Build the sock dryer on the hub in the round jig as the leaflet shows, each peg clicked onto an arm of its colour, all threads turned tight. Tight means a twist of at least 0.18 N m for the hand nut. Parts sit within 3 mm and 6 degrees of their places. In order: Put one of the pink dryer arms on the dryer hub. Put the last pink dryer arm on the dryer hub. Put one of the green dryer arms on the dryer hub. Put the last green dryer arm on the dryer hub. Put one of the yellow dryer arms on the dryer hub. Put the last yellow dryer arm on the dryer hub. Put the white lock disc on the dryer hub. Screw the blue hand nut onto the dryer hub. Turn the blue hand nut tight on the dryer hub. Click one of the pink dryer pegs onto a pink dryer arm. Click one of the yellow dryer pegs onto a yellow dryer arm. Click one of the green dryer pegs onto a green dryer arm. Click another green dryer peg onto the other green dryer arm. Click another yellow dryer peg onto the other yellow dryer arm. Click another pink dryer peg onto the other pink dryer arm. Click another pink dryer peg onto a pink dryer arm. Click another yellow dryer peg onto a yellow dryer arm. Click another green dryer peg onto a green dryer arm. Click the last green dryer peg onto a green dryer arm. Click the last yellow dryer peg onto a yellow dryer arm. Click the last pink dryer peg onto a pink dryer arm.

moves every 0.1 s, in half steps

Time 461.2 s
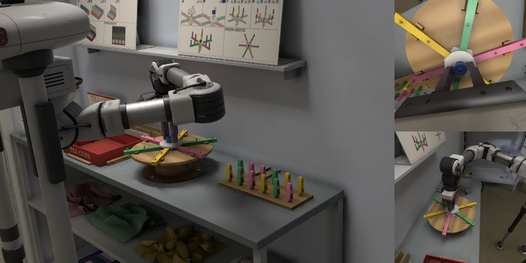C518 R467633643500600500442500581039e497580558

R500500500498374499500
R500500500499374498500
R500500500501382498461
R500500500500424500500
R500500500500470500500
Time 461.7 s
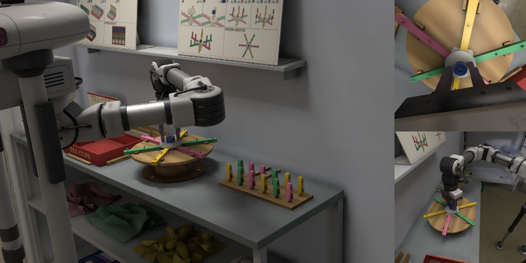C518 R467633643500600500401500486030e497582558

Re499506502
R500502500500500500500
R500508500
R500514500500508500500
R500516500500550500500
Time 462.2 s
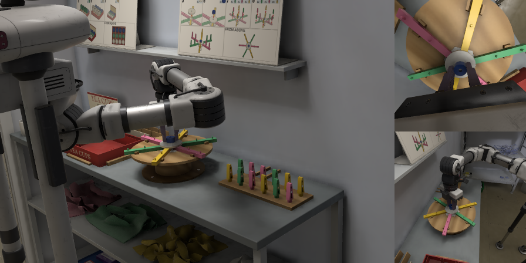C518 R467633643500600500401500485028e497583558

R500516500500596500500
R500516500499622502500e501500498
R500516500499626502500e501502498
R500516500499626502500e501500498
R500516500499628502500e501498498
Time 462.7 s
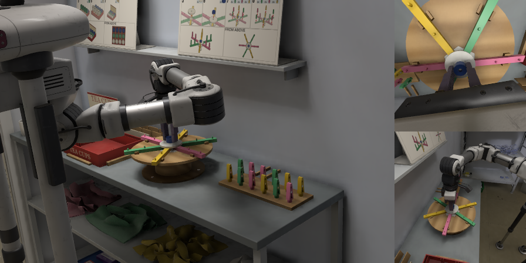C518 R467633643501600500431500572028e497581559

R500516500501628502500e501500496
R500516500501628502500
R500516500501628502500
R500516500501628502500
R500516500501628502500
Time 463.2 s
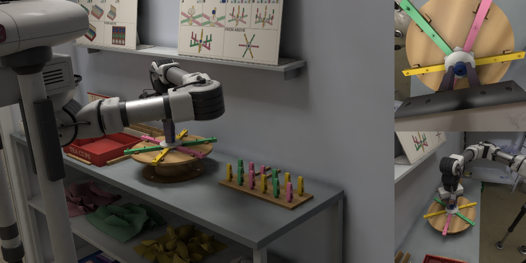C518 R467633643500600500534500594028e497578558

R500516500502628501500
R500516500500628500500
R500516500499628502500
R500516500501628502500
R500516500502628501500
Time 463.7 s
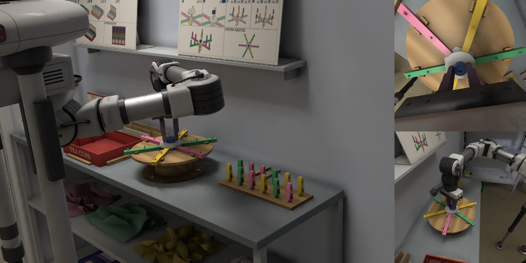C518 R467633643500600500599500511028e497574558

R500516500499628502500
R500516500499628502500
R500516500499628502500
R500516500501628502500e497494497
R500516500501628502500e497494497
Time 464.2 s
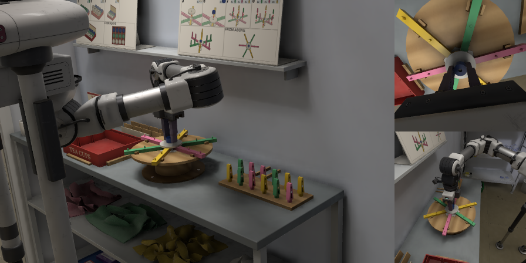C518 R467633643500600500554500416028e496570558

R500516500501628502500e497490497
R500516500501628502500e498488499
R500516500501628502500
R499516502501628502500
R499516502501620502500
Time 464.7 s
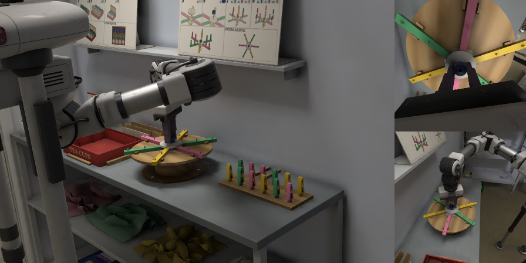C518 R467633643500600500459500409028e495565558

R499516502502578501500
R499516502502532501500
hold
hold
R499508502
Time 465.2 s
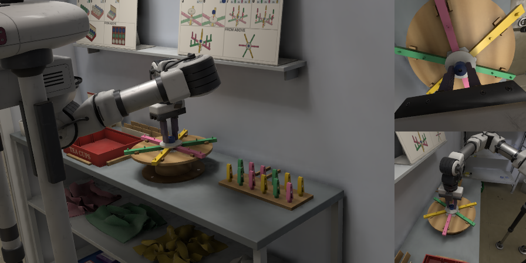C518 R467633643500600500423500436028e494562558

R499502502500502500511
R499500502
hold
R500500500502500501500
hold
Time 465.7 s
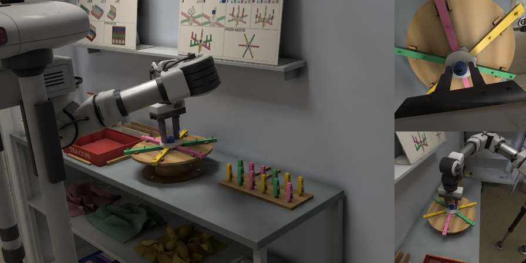C518 R467633643500600500423500436039e494562558

hold
R500500500500492500500
R500500500500452500500
R500500500500406500500
R500502500500380500500e506530500
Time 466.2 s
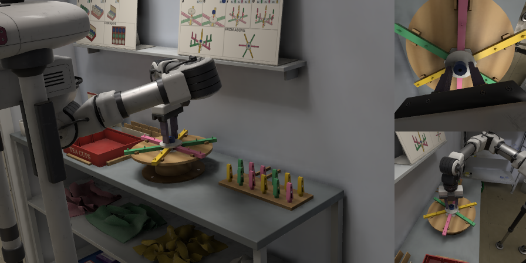C518 R467633643500600500457500410039e495564557

R500502500501376498500
R500502500501374498500
R501500498499374498500
R500500500499374498500e506528502
R500500500500374500500
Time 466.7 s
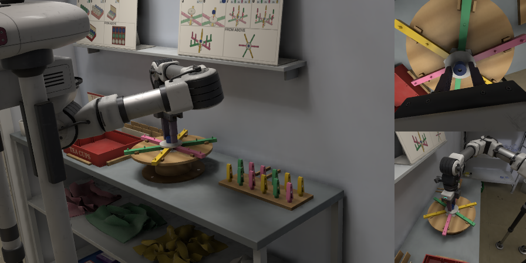C518 R467633643500600500561500421039e496570558

R500502500500374500500
R502500501501374498500
R500500500499374498500
R500500500498376499500
R500502500498376499500
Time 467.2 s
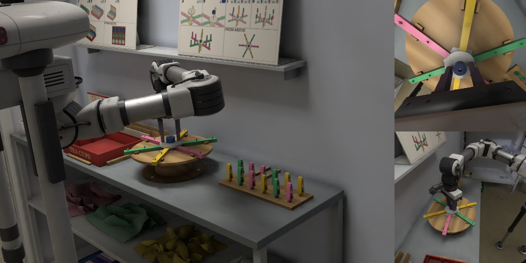C518 R467633643500600500598500519039e497575558

R500500500500374500500
R498500499500374500500e502522501
R500500500500374500500
R500502500500374500500
R500500500501374498500
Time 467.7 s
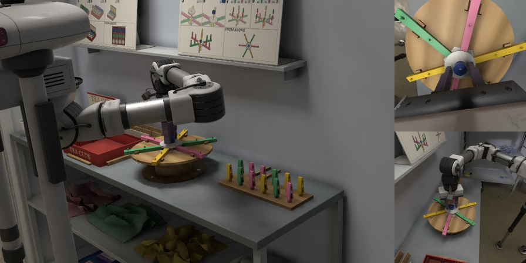C518 R467633643500600500526500596039e497579558

R500500500501374498500
R500500500498374499500
R502500501498374499500
R500500500500374500500
R500500500500374500500e500514500
